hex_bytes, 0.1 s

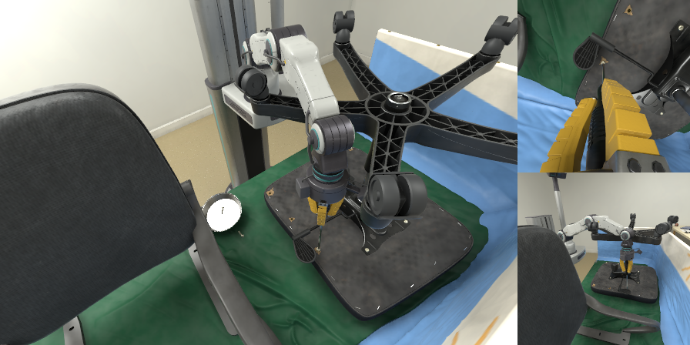R 112 553 348, 2 100 -7, 29 6 95, 16. Camera 1549, -6 74 67, 100 9 0

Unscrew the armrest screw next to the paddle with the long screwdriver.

7FB8028217FD7FD7C8F69
